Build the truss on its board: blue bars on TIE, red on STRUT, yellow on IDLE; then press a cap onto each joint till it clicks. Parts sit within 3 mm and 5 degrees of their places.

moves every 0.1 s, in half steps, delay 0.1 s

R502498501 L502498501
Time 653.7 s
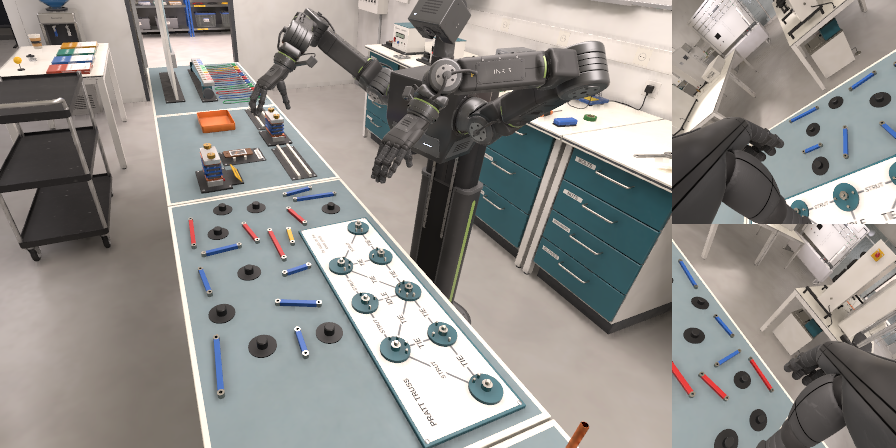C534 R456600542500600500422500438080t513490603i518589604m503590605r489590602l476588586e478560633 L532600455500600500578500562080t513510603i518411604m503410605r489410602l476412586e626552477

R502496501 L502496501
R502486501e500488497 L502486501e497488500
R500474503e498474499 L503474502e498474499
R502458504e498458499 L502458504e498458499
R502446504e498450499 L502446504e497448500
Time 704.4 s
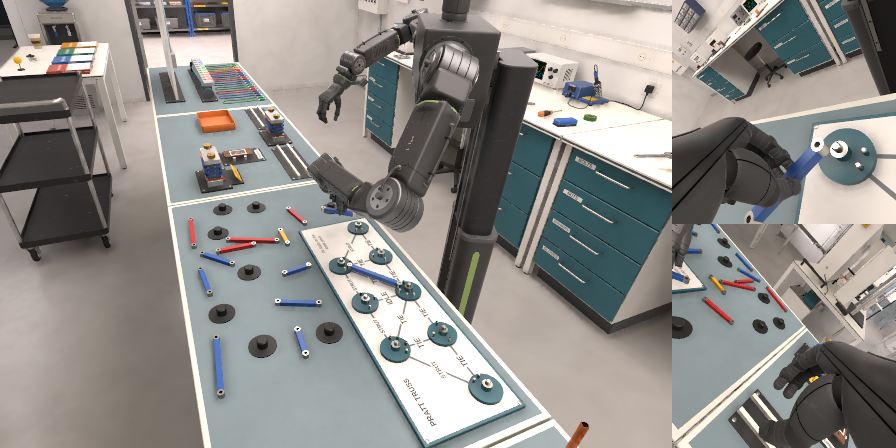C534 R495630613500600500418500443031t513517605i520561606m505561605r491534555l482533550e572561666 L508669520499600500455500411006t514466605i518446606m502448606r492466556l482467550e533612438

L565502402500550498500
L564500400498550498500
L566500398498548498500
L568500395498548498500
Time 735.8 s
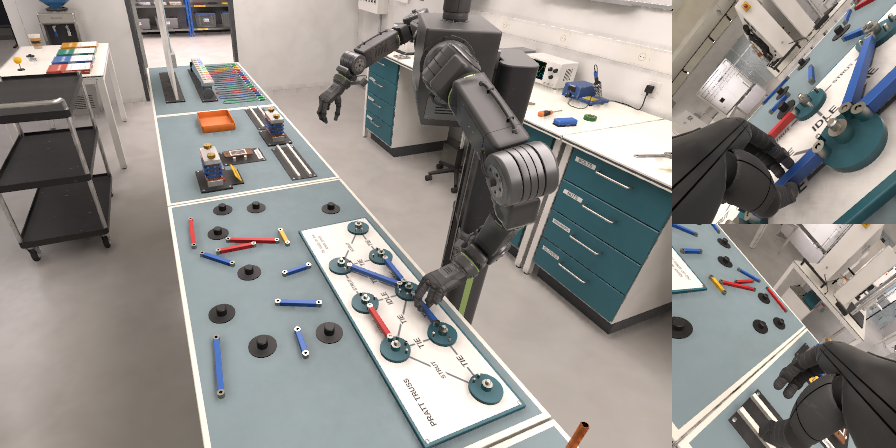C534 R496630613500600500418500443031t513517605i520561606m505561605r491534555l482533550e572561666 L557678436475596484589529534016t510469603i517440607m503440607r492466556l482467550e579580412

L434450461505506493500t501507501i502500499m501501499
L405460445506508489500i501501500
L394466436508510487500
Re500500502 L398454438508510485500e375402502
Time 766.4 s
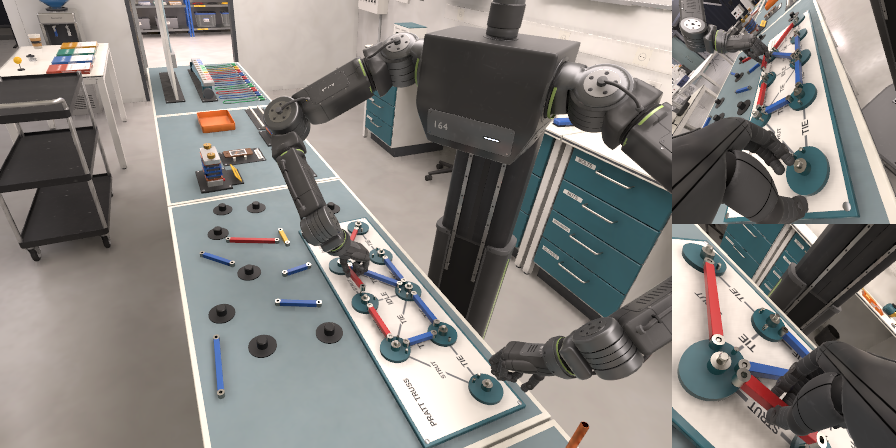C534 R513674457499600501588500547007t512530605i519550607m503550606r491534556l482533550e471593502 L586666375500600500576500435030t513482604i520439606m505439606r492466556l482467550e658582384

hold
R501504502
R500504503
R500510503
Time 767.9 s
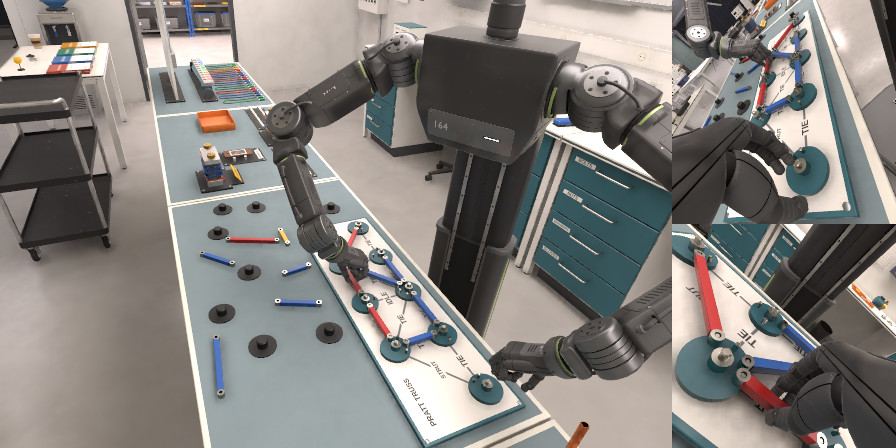C534 R514678457501600505591497541009t512529606i519551607m503550606r491534556l482533550e473596502 L586666375500600500576500435030t513482604i520439606m505439606r492466556l482467550e658582384

R500498503t500499500i499502500m500503500
R500494503t500498500i499503500m500503500
R498478504500502500500t500492499i500507499m500508500
R492462507500506500500t500490499i501509499m501510500
R476452515500520500500i502507499m502507500
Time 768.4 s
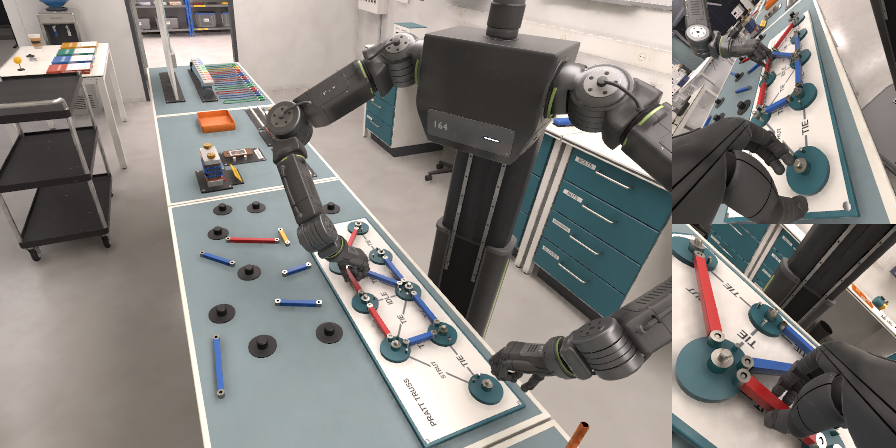C534 R513677458501600505591497541016t512526606i518554606m503554606r491534556l482533550e473595502 L586666375500600500576500435030t513482604i520439606m505439606r492466556l482467550e658582384

R458456529500532500500m502502500
R444470539500542500500t501498500i501501500
R438484541499546498500t501500500
R436494543499548498500
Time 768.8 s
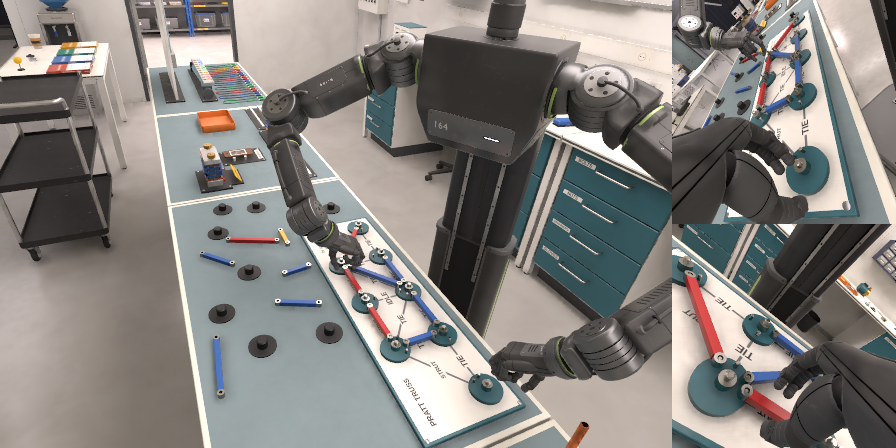C534 R508670461502600504596497526030t512518605i519561606m505561606r491534556l482533550e469590512 L586666375500600500576500435030t513482604i520439606m505439606r492466556l482467550e658582384

R437498540498548501500i500499500e494470569
R439500540498546501500e497470564
R441500539498546501500
R444500539498546501500
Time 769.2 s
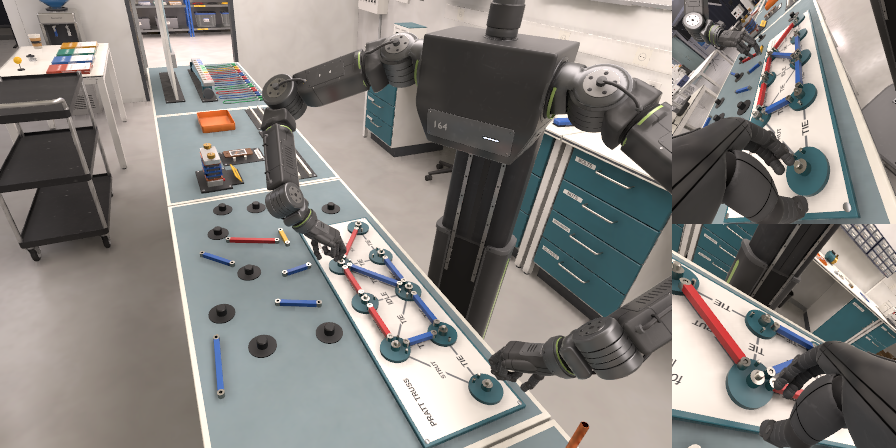C534 R497669468503600503600497498030t513518605i520561606m505560606r491534556l482533550e468585525 L586666375500600500576500435030t513482604i520439606m505439606r492466556l482467550e658582384

R444500539500548503500
R445500538500546503500
R447500536498546501500
R447500533498546501500
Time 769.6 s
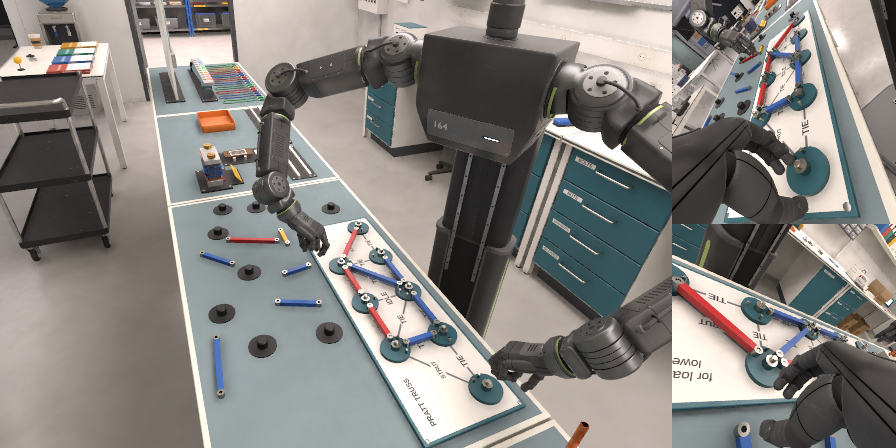C534 R487669474503600502595498470029t513518605i519560606m505560606r491534556l482533550e469580535 L586666375500600500576500435030t513482604i520439606m505439606r492466556l482467550e658582384

R447498533498548501500
R447498536501548502500
R447498536501546502500
R447500536500546503500
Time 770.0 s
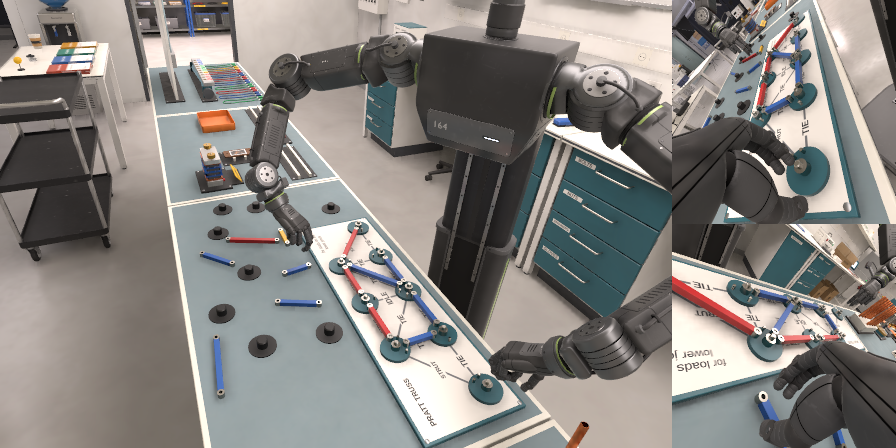C534 R477669480503600501583498445029t513518605i519560606m505560606r491534556l482533550e471576543 L586666375500600500576500435030t513482604i520439606m505439606r492466556l482467550e658582384

R447500536498546501500
R445500535498548501500
R445500538500548503500
R445500538500548503500
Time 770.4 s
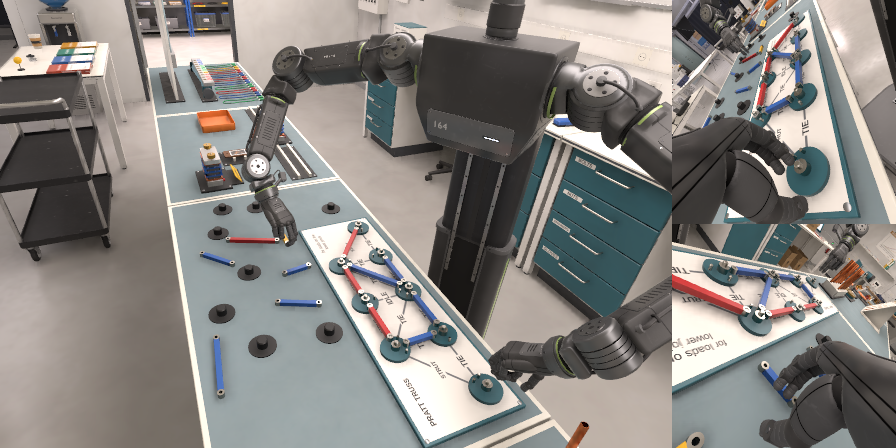C534 R468669486502600500565498424029t513518605i519560606m505560606r491534556l482533550e472573548 L586666375500600500576500435030t513482604i520439606m505439606r492466556l482467550e658582384

R444498536500546503500
R442498537501546502500
R441500539501546502500
R438500541501546502500
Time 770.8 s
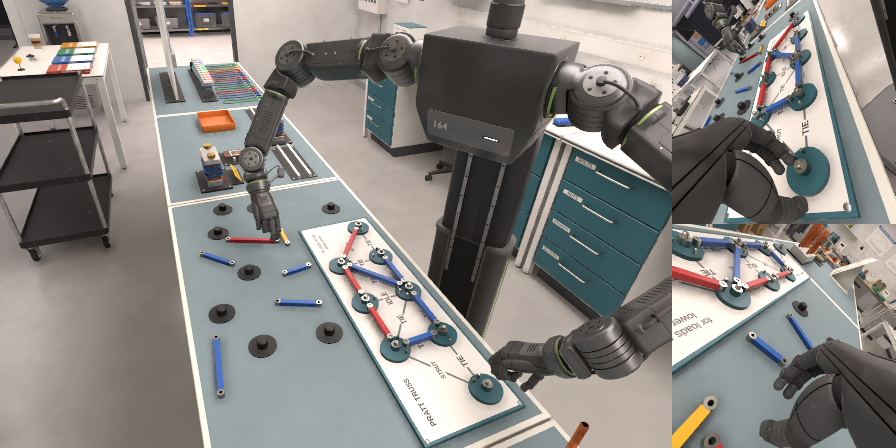C534 R458669492501600500541499409029t513518605i519560606m505560606r491534556l482533550e474570552 L586666375500600500576500435030t513482604i520439606m505439606r492466556l482467550e658582384

R438504541500546503500
R442512537500542503500
R454522532501536502500
R468528521501526502500
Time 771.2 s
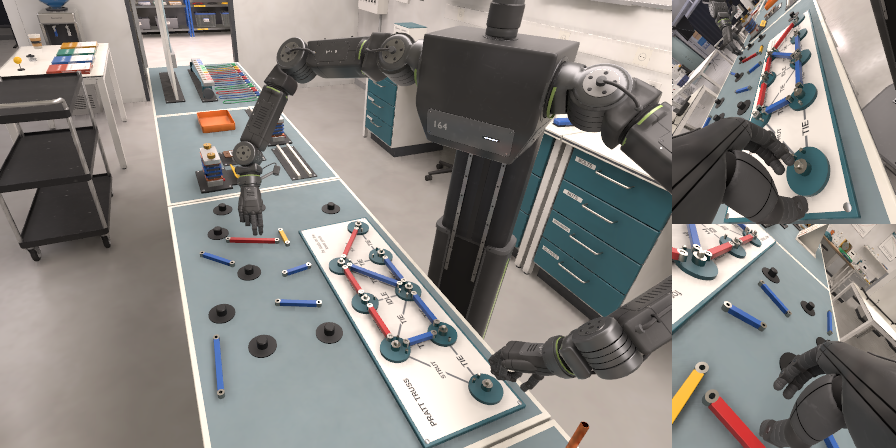C534 R448670498501600500517500402029t513518605i519560606m505560606r491534556l482533550e475569553 L586666375500600500576500435030t513482604i520439606m505439606r492466556l482467550e658582384

R484528512500516500500
R494520505
hold
hold
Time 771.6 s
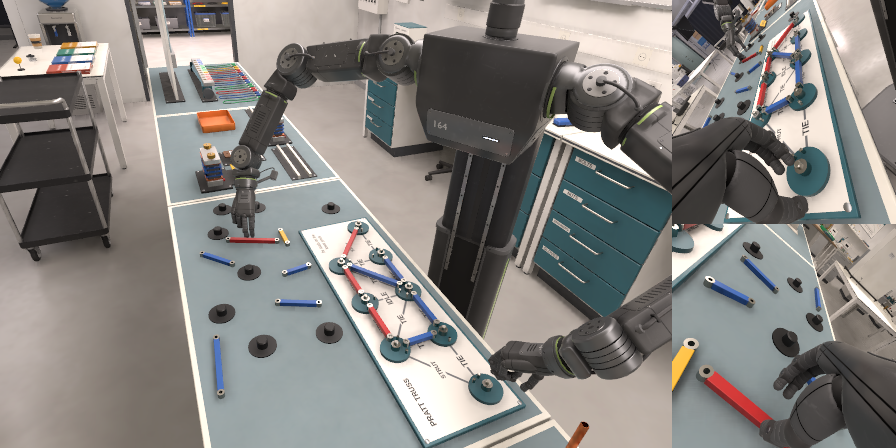C534 R442675502501600500502500400029t513518605i519560606m505560606r491534556l482533550e475573552 L586666375500600500576500435030t513482604i520439606m505439606r492466556l482467550e658582384

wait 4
R503498500
hold
hold
hold
R503516503
R503532503498502501500
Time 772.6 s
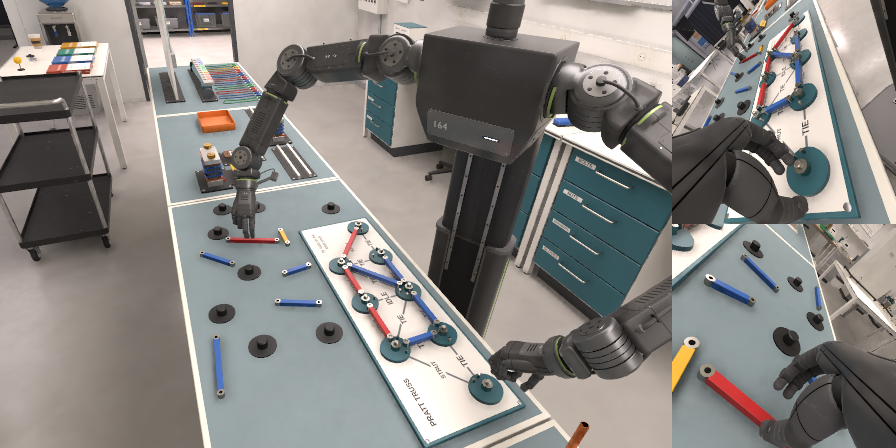C534 R442675502500600500502500400029t513518605i519560606m505560606r491534556l482533550e475573552 L586666375500600500576500435030t513482604i520439606m505439606r492466556l482467550e658582384

R503542503
R503536500
R503522500
hold
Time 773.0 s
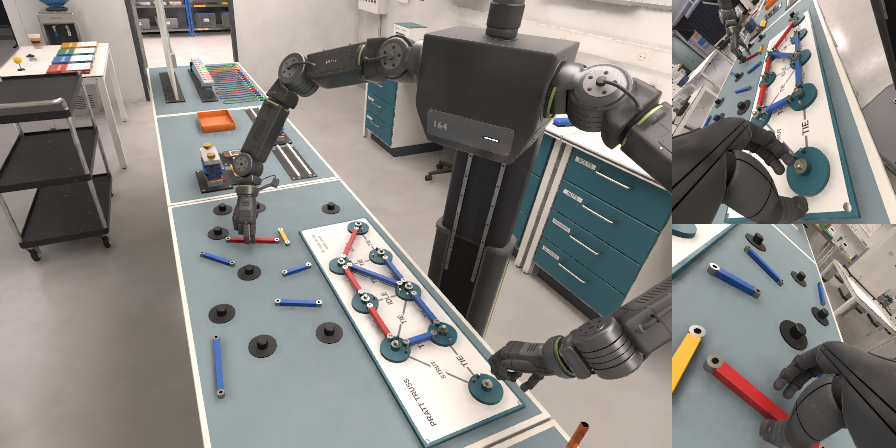C534 R442680502500600500501500400029t513518605i519560606m505560606r491534556l482533550e476579551 L586666375500600500576500435030t513482604i520439606m505439606r492466556l482467550e658582384

hold
hold
Rt501507500i498494500m498494500
Rt501515500i499495501m498492500
Rt501515499i499494500m499492499
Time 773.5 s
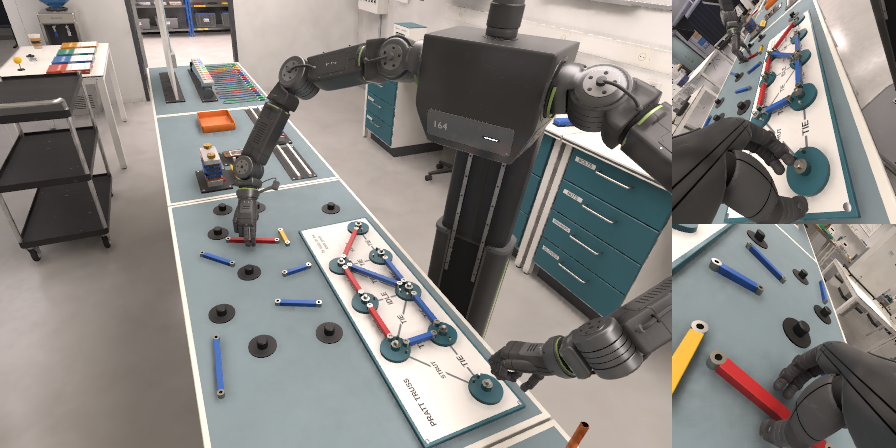C534 R442682502500600499501499400028t513519605i519560606m505559606r491534556l482533550e476580551 L586666375500600500576500435030t513482604i520439606m505439606r492466556l482467550e658582384

Rt501513498i500493499m500491498
Ri500491498m500491497
Rt501510498i500492499m500491498
Rt501515496i499492499m500491497
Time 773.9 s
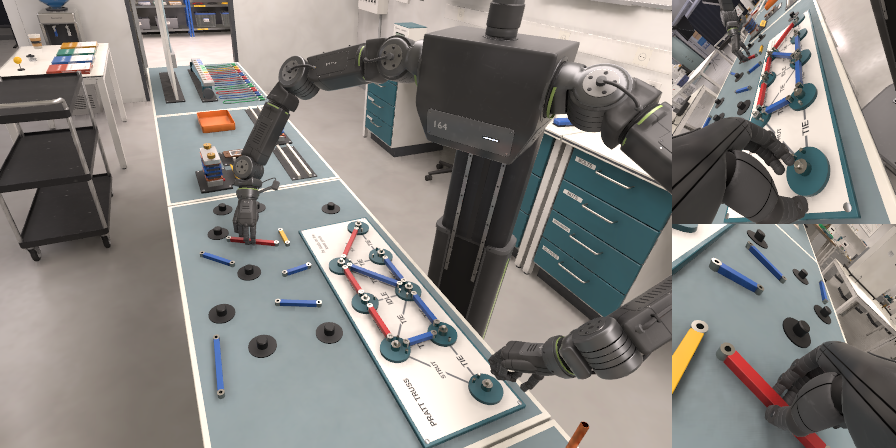C534 R442682502500600500501500400008t514531605i518553606m503551605r491534556l482533550e476580551 L586666375500600500576500435030t513482604i520439606m505439606r492466556l482467550e658582384

Rt501520493i499492498m501491496
R501500502t500522492i499490497
Rt499522491
Rt498523491
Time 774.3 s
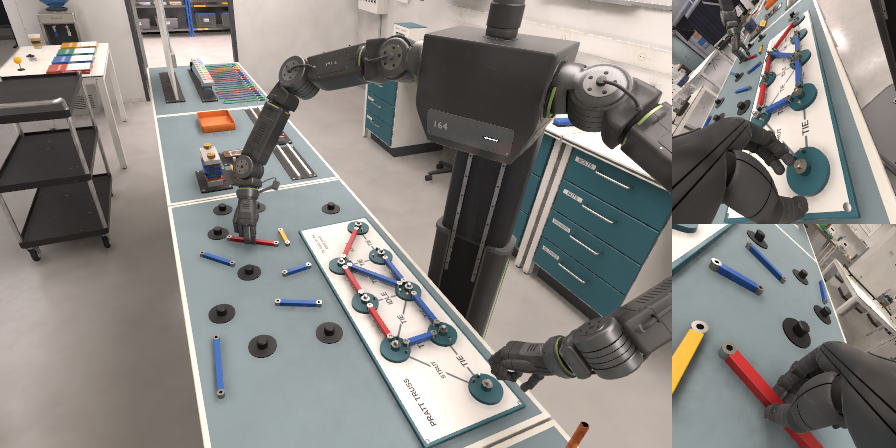C534 R442682502500600500501500400006t515531605i518552606m503549605r491534556l482533550e476580551 L586666375500600500576500435030t513482604i520439606m505439606r492466556l482467550e658582384

hold
hold
R503478500
R506456498e502466520
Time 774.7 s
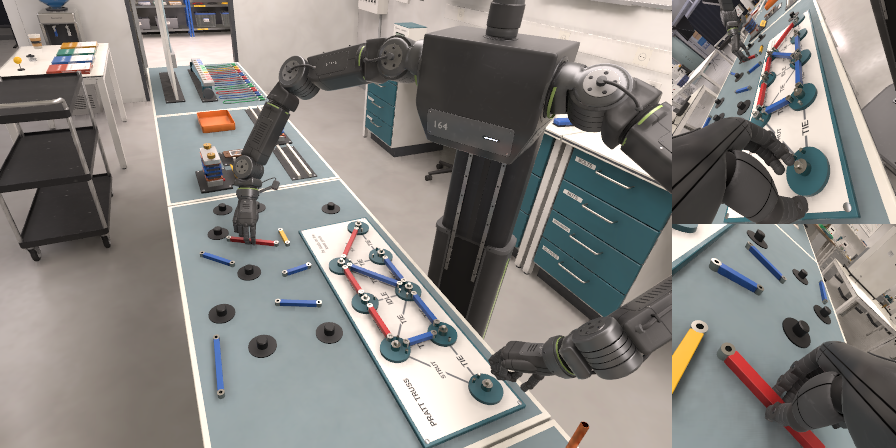C534 R442682502500600499501499400006t514532605i518552606m503550606r491534556l482533550e476580551 L586666375500600500576500435030t513482604i520439606m505439606r492466556l482467550e658582384

R521430482501502502500e501444528
R544424462500504500500
R568440438500506500500
R584468423500506500500
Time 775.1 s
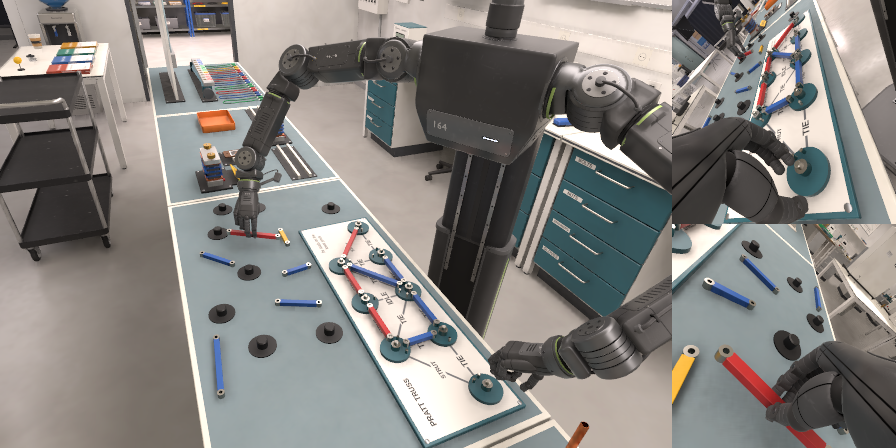C534 R445673499499600500500500400006t513532605i518552607m503551606r491534556l482533550e476572555 L586666375500600500576500435030t513482604i520439606m505439606r492466556l482467550e658582384

R578488428500506500500
R563496442
R548498455499504498500
R545498460499504498500
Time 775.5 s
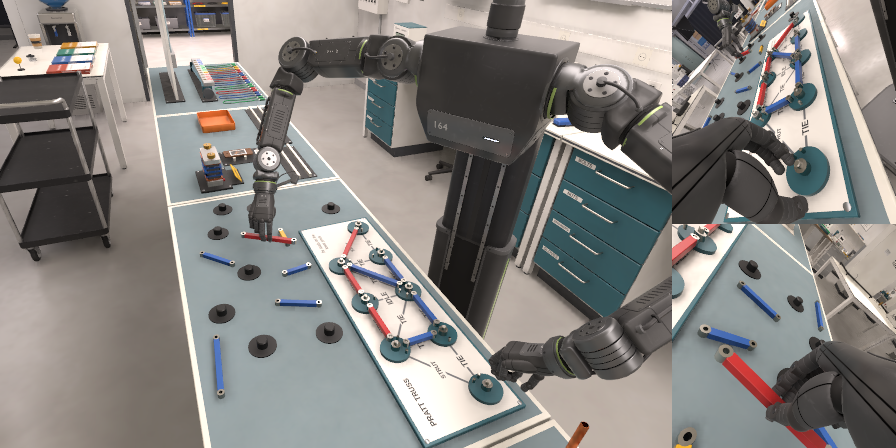C534 R458669487499600501497501400006t513532605i518552607m503551606r491534556l482533550e475569555 L586666375500600500576500435030t513482604i520439606m505439606r492466556l482467550e658582384

R547498459499504498500
R551498455499504498500e495518486
R554498450500504500500e498528486
R556498448498506501500e501532489
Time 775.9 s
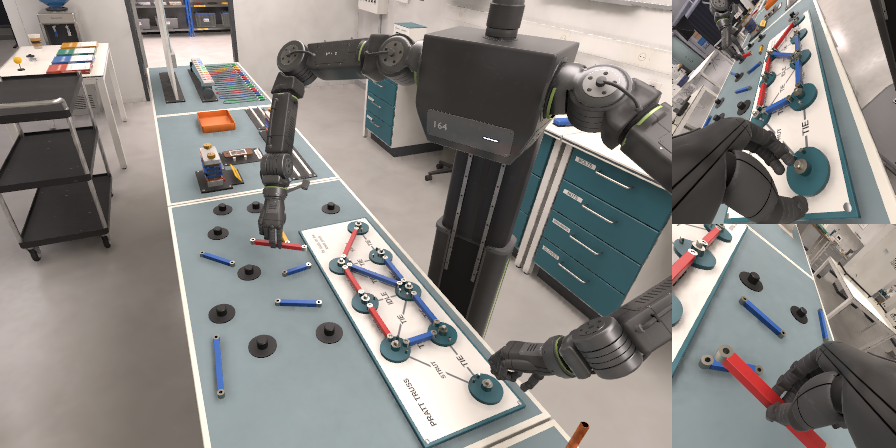C534 R466669480500600500495500400006t513532605i518552607m503551606r491534556l482533550e475571553 L586666375500600500576500435030t513482604i520439606m505439606r492466556l482467550e658582384

R566500439498508501500
R580498427498508501500
R593498415500510500500
R598498409500510500500
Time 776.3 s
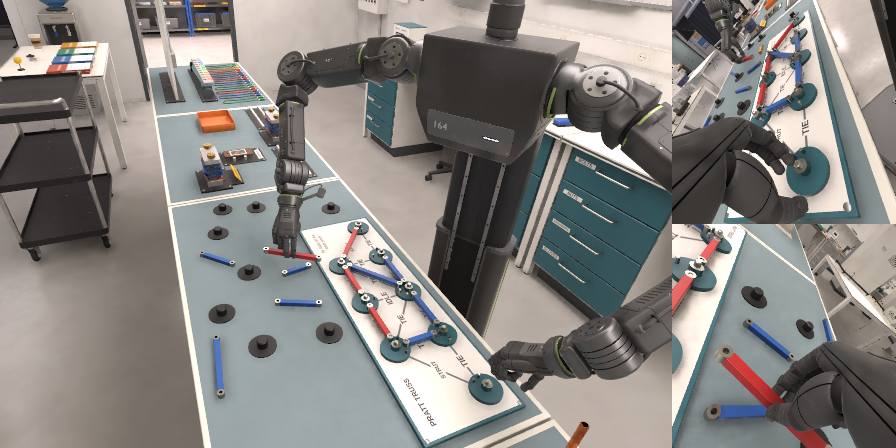C534 R477669469500600500491500400006t513532605i518552607m503551606r491534556l482533550e475578550 L586666375500600500576500435030t513482604i520439606m505439606r492466556l482467550e658582384

R599498407500510500500
R601498409498510501500
R601498409498510501500
R601498409497510500500
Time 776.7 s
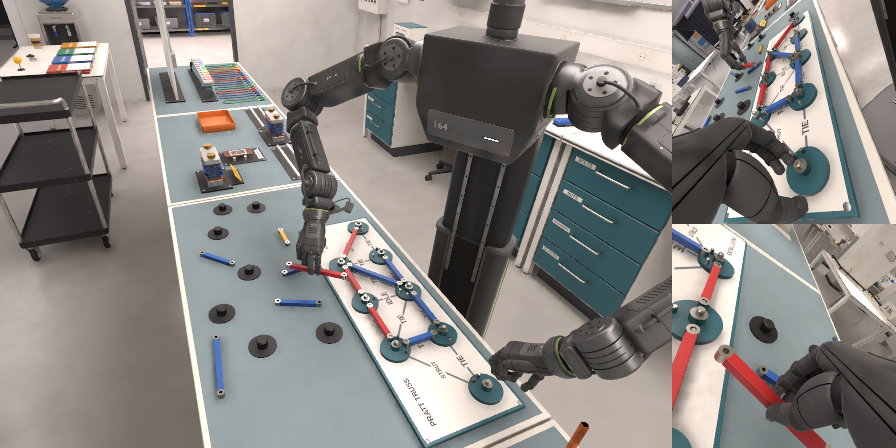C534 R494669453500600500485500401006t513532605i518552607m503551606r491534556l482533550e478595543 L586666375500600500576500435030t513482604i520439606m505439606r492466556l482467550e658582384

R601498409499508498500
R601498409500508500500e553586406
R601500409500508500500e558580399
R601498409500510500500e566570397
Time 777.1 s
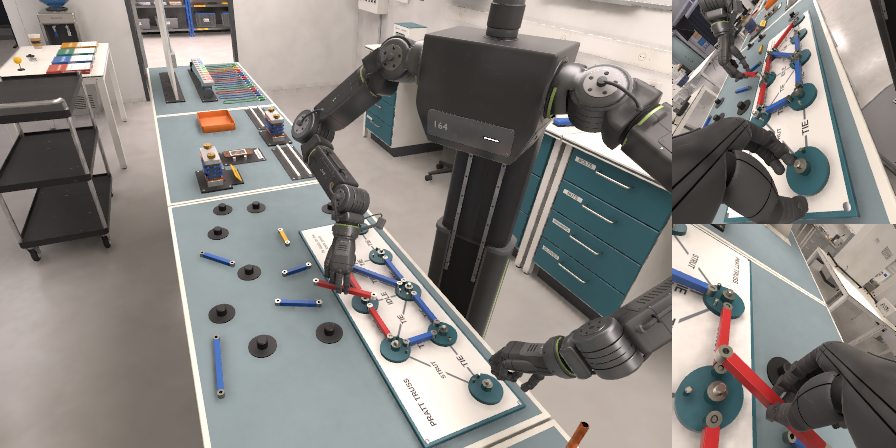C534 R511669437500600500480500402006t513532605i518552607m503551606r491534556l482533550e487612529 L586666375500600500576500435030t513482604i520439606m505439606r492466556l482467550e658582384

R599498410500508500500e572564397
R599498410499508498500e579552396
R599498410497508500500e582542396
R599498410497508500500e586532395
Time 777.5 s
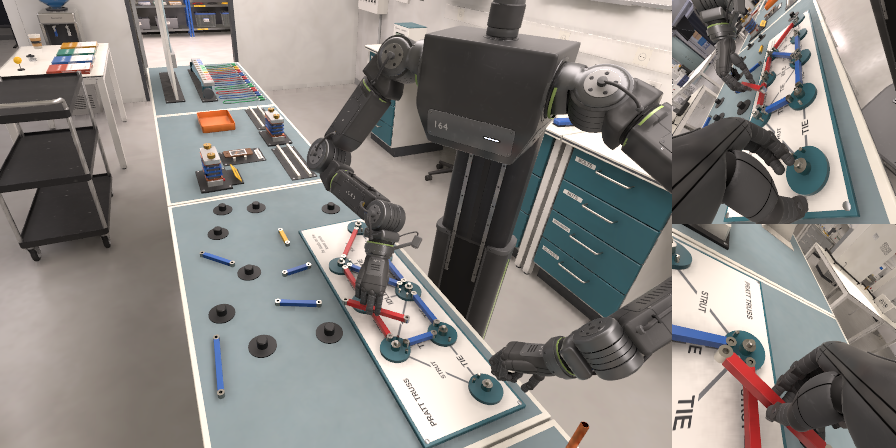C534 R528670421500600501474501403006t513532605i518552607m503551606r491534556l482533550e499623511 L586666375500600500576500435030t513482604i520439606m505439606r492466556l482467550e658582384

R601498412498508501500e589522395
R598498411500508500500e590510397
R592500417e585500406
R581506426499506498500e578494419
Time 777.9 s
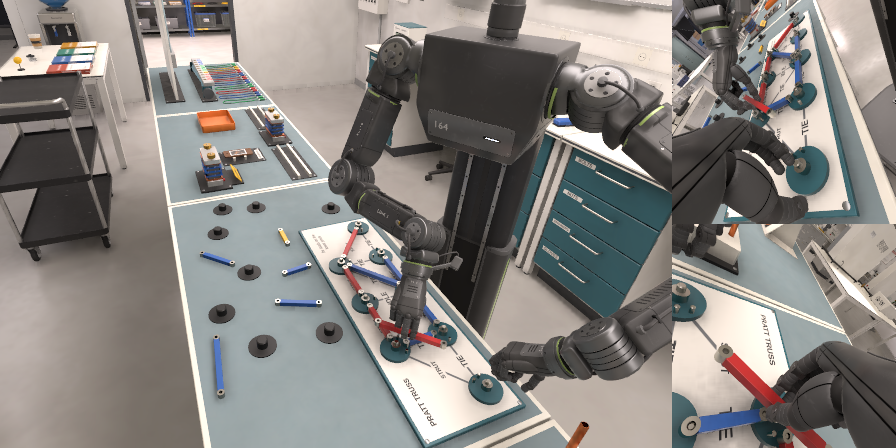C534 R543670407500600500470500405006t513532605i518552607m503551606r491534556l482533550e514628493 L586666375500600500576500435030t513482604i520439606m505439606r492466556l482467550e658582384

R562514446e554490437
R538522467e526486453
R518522487e505488472
hold
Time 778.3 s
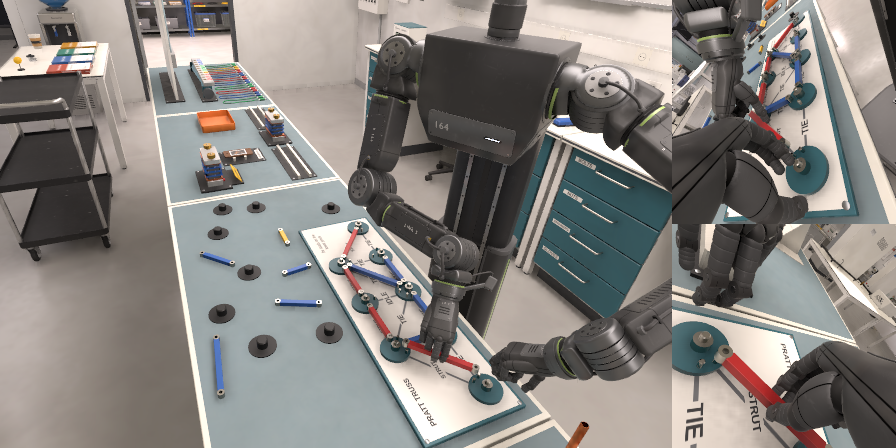C534 R558672394500600500467500406006t513532605i518552607m503551606r491534556l482533550e524626481 L586666375500600500576500435030t513482604i520439606m505439606r492466556l482467550e658582384

hold
hold
hold
hold
hold
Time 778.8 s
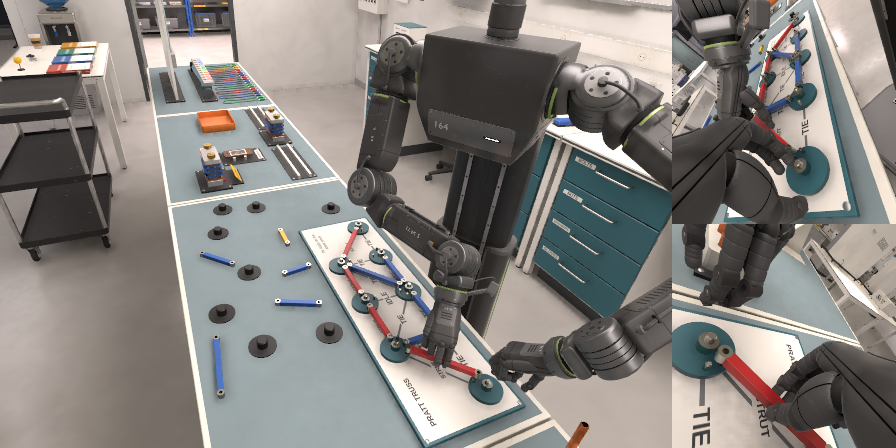C534 R558674393501600500467500406006t513532605i518552607m503551606r491534556l482533550e524625479 L586666375500600500576500435030t513482604i520439606m505439606r492466556l482467550e658582384

R497498503
hold
hold
R498498504
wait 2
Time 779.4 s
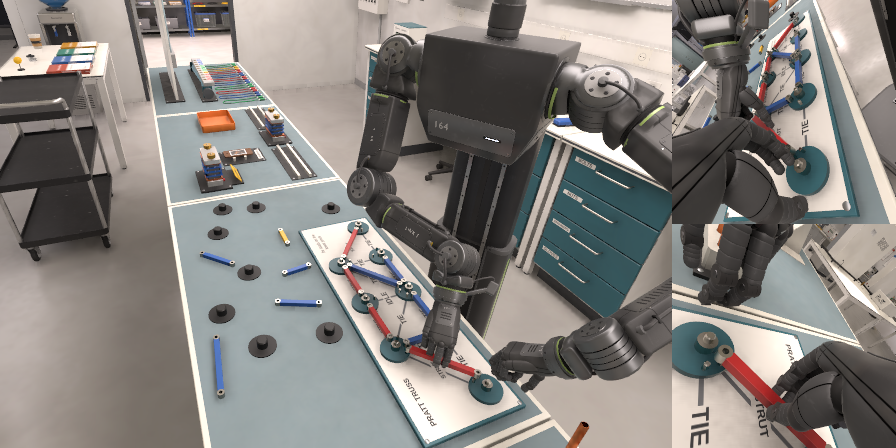C534 R558674393501600500467500406006t513532605i518552607m503551606r491534556l482533550e524625479 L586666375500600500576500435030t513482604i520439606m505439606r492466556l482467550e658582384

R498500504498508501500e502498496
R497502505497514500500e502498496
R497502505497514500500
R498502504
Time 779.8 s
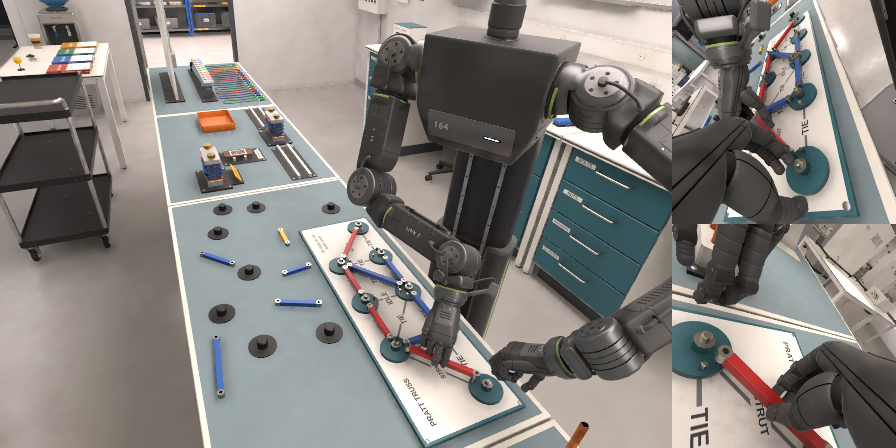C534 R558674393500600499462499407006t513532605i518552607m503551606r491534556l482533550e524625479 L586666375500600500576500435030t513482604i520439606m505439606r492466556l482467550e658582384

R500502503
R500504503
R500508503e498496494
R500512503e495494491
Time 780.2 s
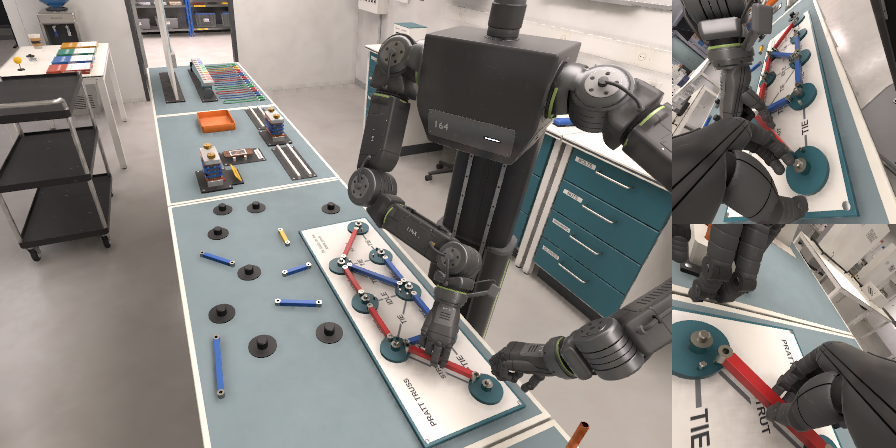C534 R557675393501600498460499408006t513532605i518552607m503551606r491534556l482533550e524625479 L586666375500600500576500435030t513482604i520439606m505439606r492466556l482467550e658582384

R500516503e496496493
R500518503e500498494
R500512503
R500506503
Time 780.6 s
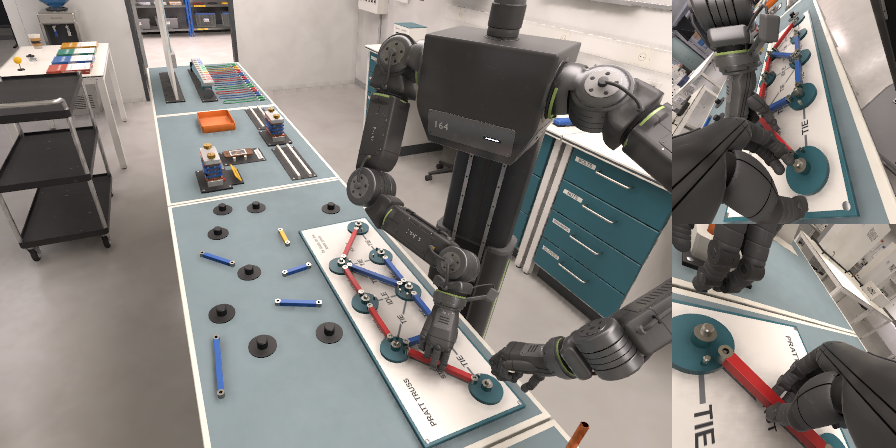C534 R558678393501600498460499408006t513532605i518552607m503551606r491534556l482533550e523625478 L586666375500600500576500435030t513482604i520439606m505439606r492466556l482467550e658582384

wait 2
Rt497504498i499492498m500492497
R500500503t499501499i500497499m500497499
Rt500499500i500501500m500501500
Ri500502500m500502500
R500498506t500500499i500503500m500503500
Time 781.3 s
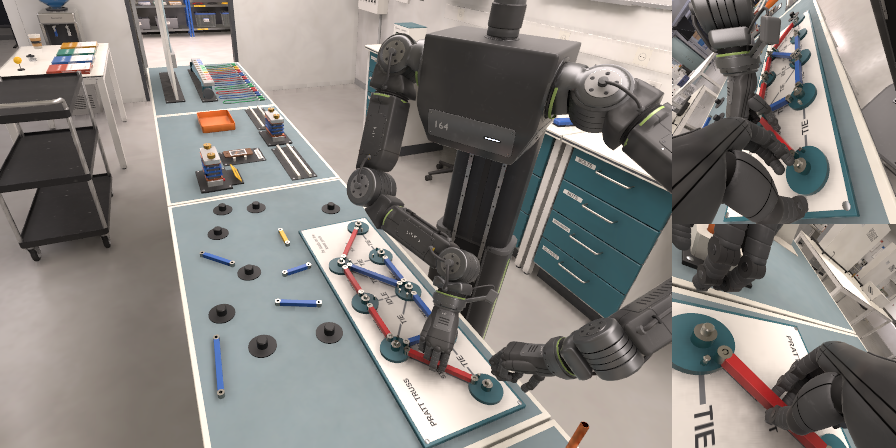C534 R558678393501600498460499408010t513529606i518552606m503551606r491534556l482533550e523625478 L586666375500600500576500435030t513482604i520439606m505439606r492466556l482467550e658582384

R500494506t500499500i500503500m500503500
R500482503t500494500i500505500m500506500
R500468503t500488499i500508499m501510499
R498452501t500489499i501507499m501509500
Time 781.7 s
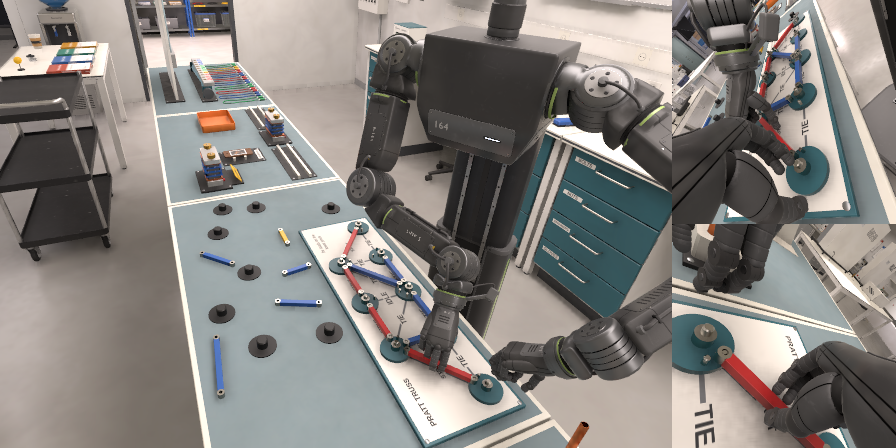C534 R558676393501600498460499408017t513527605i518557606m503556606r491534556l482533550e523625478 L586666375500600500576500435030t513482604i520439606m505439606r492466556l482467550e658582384

R500446503i501503499m502504500
R500450503t500497500m501499500
R500462503i501499500m501498500
R500476503
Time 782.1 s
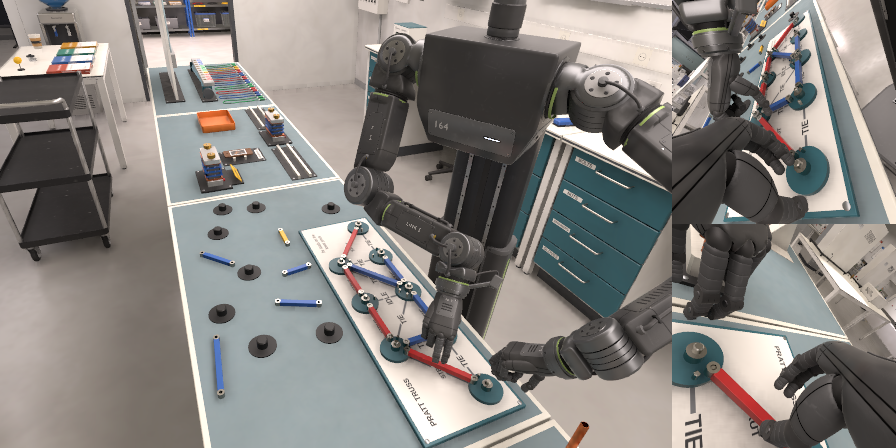C534 R558668393501600498460499408031t513518605i519561605m505561605r491534556l482533550e522624478 L586666375500600500576500435030t513482604i520439606m505439606r492466556l482467550e658582384

hold
hold
hold
B500500499
B502499492
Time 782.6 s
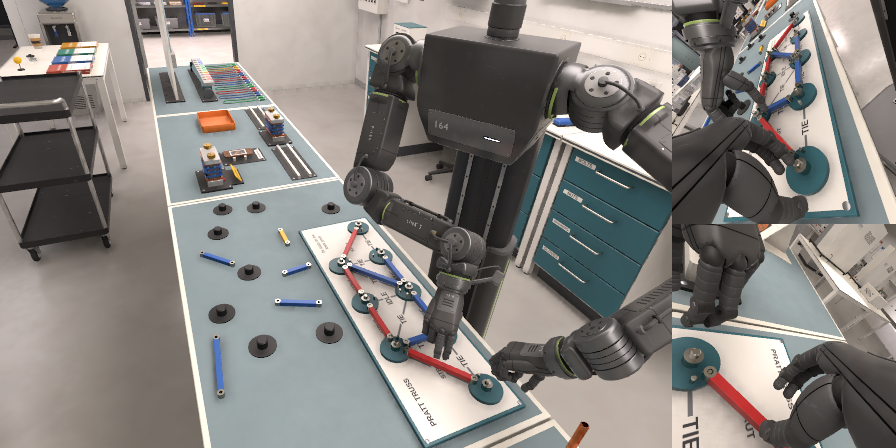C534 R558666393501600498460499408030t513518605i520561605m505561605r491534556l482533550e521624478 L586666375500600500576500435030t513482604i520439606m505439606r492466556l482467550e658582384

B505498479
B508497463
B511496449
R496500501 B513495438
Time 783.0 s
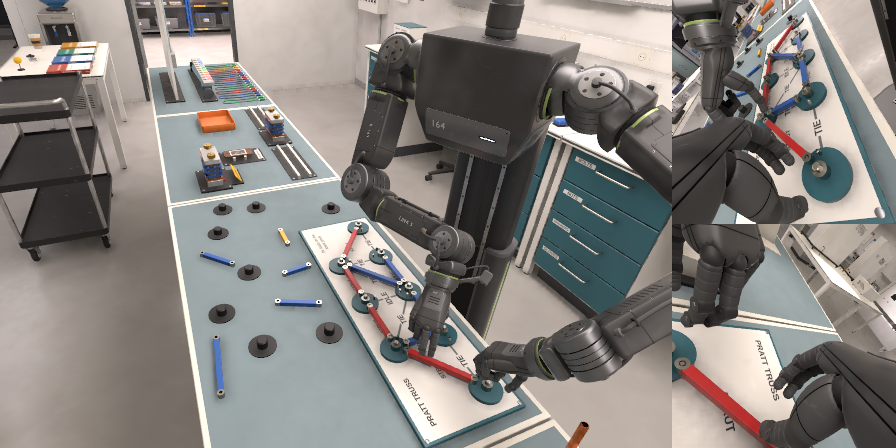C534 R549666395500600498454499411030t513518605i520561605m505561605r491534556l482533550e519624481 L576666374499600500571501430030t513482604i520439606m505439606r492466556l482467550e650582379

B515495430
B516494425
B516494424
B515493427
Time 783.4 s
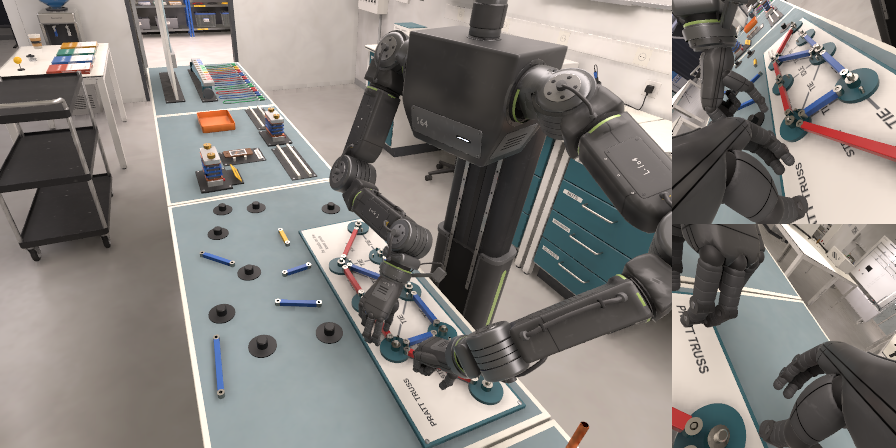C534 R523666402500600498437499423030t513518605i520561605m505561605r491534556l482533550e512624492 L546666377500600500556501417030t513482604i520439606m505439606r492466556l482467550e622582367

B514494433
B513495442
B510497453
B507498468
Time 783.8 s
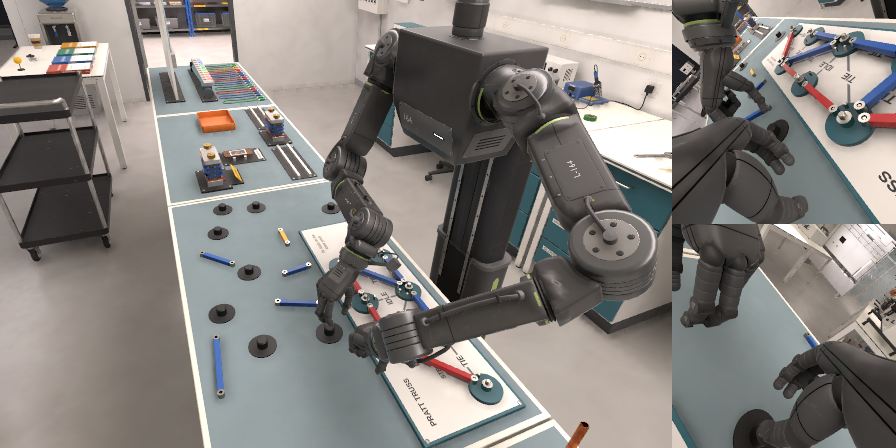C534 R502666414500600498424499435030t513518605i520561605m505561605r491534556l482533550e508624504 L519666384500600500539500408030t513482604i520439606m505439606r492466556l482467550e591582360

B503499484
hold
hold
hold
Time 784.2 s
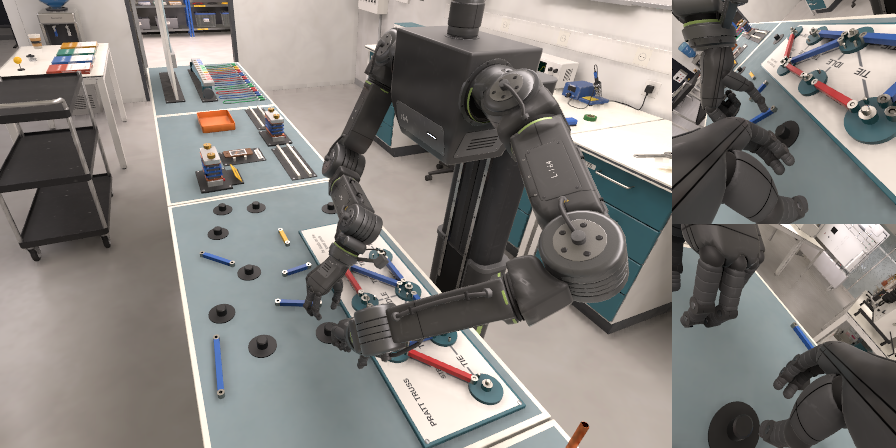C534 R498666416500600498421499439030t513518605i520561605m505561605r491534556l482533550e507624508 L514666386500600500535500406030t513482604i520439606m505439606r492466556l482467550e582582360

hold
hold
hold
hold
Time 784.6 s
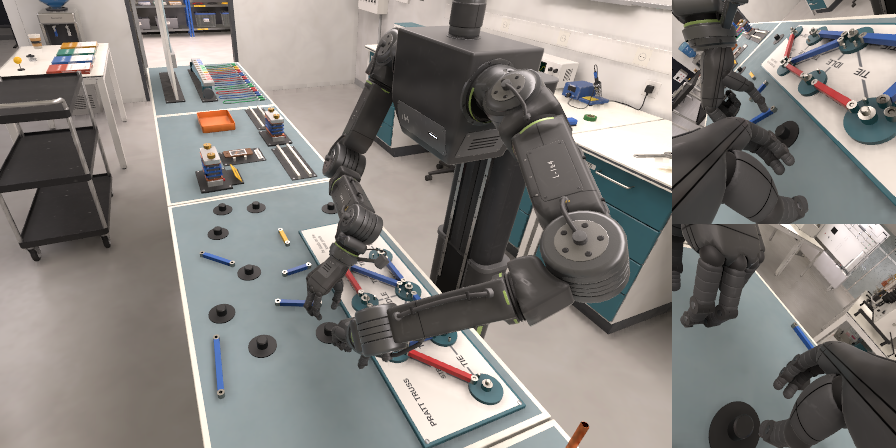C534 R498666416500600498421499439030t513518605i520561605m505561605r491534556l482533550e507624508 L514666386500600500535500406030t513482604i520439606m505439606r492466556l482467550e582582360

hold
R494498523 L511486498t500504500i500497499m500496499
R486500546500502500500 L523472489t500507500i500494499m500493499
R472502579500506500500 L541452481i500494500m500494500
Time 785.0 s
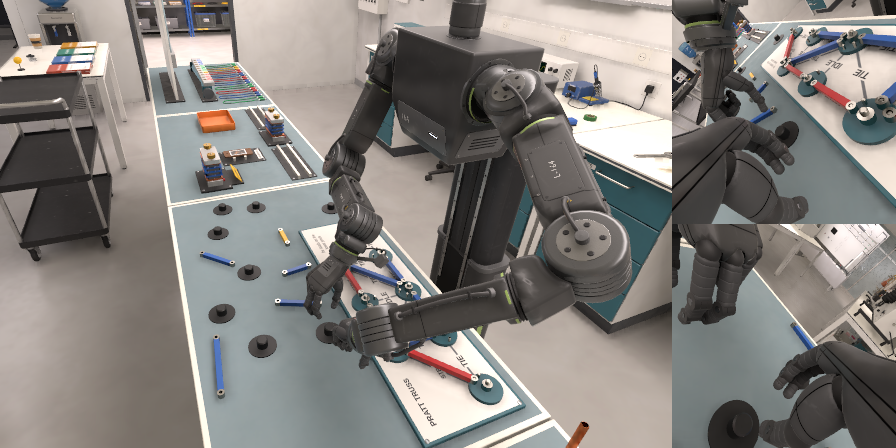C534 R498666417500600498421499439030t513518605i520561605m505561605r491534556l482533550e507624508 L515666386500600500535500406031t512482604i520439606m505439605r492466556l482467550e582582360

R465504604500508500500 L553440477
R458504623500510500500e475502610 L556436474
R456504629502510501500e475494616 L551440476
R453504630502510501500e477486617 L541454481
